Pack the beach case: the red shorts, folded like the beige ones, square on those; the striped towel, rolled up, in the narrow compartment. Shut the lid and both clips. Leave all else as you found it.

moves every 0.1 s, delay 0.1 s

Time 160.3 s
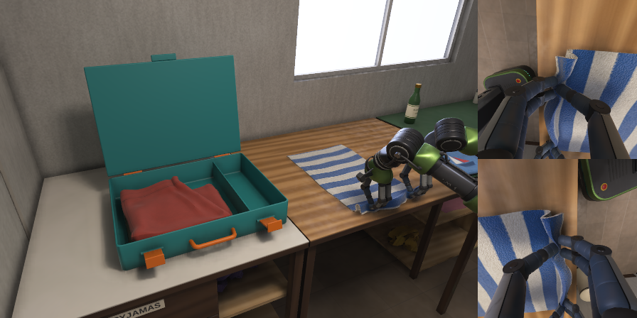C527 R639644475501600496540496408000t500493642i512509644m488510645e730604452 L600645459503600496462505592000t500506642i512492645m488492645e672614396

R499507505 L499508505
R500504502
hold
hold
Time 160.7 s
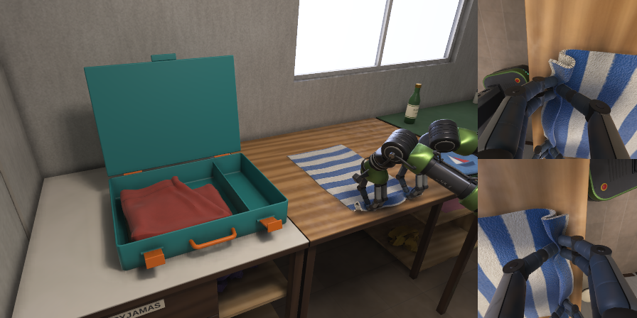C527 R638647478502600494540494408000t500493642i512509644m488510645e729603453 L599647461503600494461506592000t500506642i512492645m488492645e671613397

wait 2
Rt500515493i500487495m500486494
R501502500t500513493i500488495m500487494 Lt500488494i500510495m500511495
Rt500512495i500489496m500488495 L501502500t500499500i500501499m500502499
Rt500508497i500493498m500491497 Lt500508502i500495501m500495501
R502501500501500500500t500498501i500501500m500499499 Lt500511503i500492502m500492501
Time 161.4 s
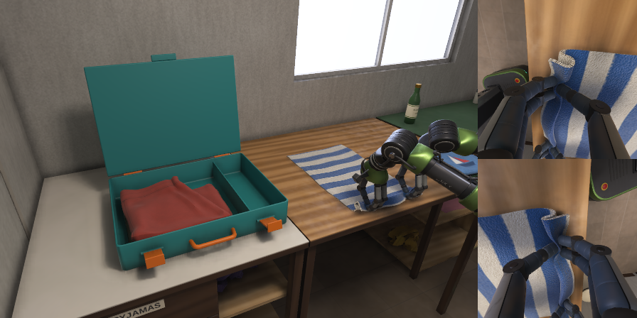C527 R638647478502600494540494408000t500493642i512509645m488510645e728603453 L599647461503600494461506592000t500507643i512491645m488491645e670613397

R502501499t500491503i500506502m500505501 L502501498t500511503i500492502m500491502
R503501498t500489503i500508502m500507501 L502501497501500500500t500508501i500490502m500489502
R503501497501500500500t500488503i500510502m500509502 L503501496t500507501i500490502m500489502
R503501496i500510502m500508501 L503501496501500501500t500508501i500490501m500488502
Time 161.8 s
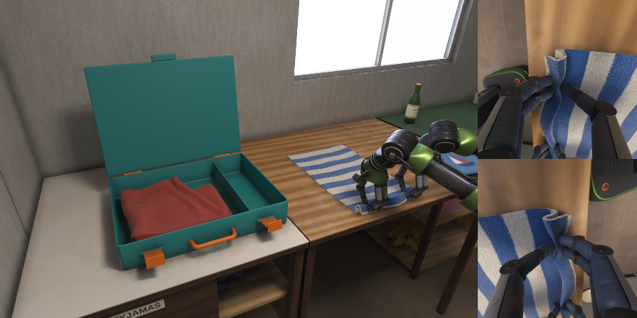C527 R638647478502600495540495408012t500485645i512513646m488514646e729603453 L599647461503600495461506592016t500517645i512484646m488484646e671614397

R503501496501500501500t500492501i500511502m500509501 L503501496501500501500t500508501i500491501m500490501
R503501496501500501500t500492500i500509500m500508500 L503501496t500509501i500493500m500491501
R503501496t500491500i500509500m500504500 L503501496501500500500i500499500m500499500
R503501495501500500500t500490501i500508500m500502500 L503501495501500500500t500508501m500500499
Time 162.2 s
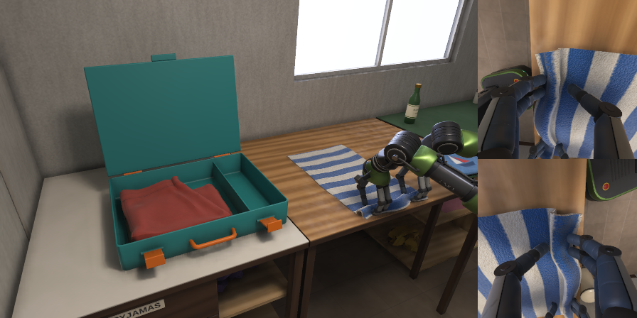C527 R638647476501600496540496408030t500477645i512524647m488524647e730604452 L600647460502600496461504592034t500525645i512474647m488473647e672614396

R504501495501500500500t500492501i500506500 L503501495t500507500
R504501494t500493500i500505500m500502500 L503501495501500501500t500507500i500499500
R504501495501500501500i500503500 L503501495
R503501496t500499500m500498500 L503501496t500503500
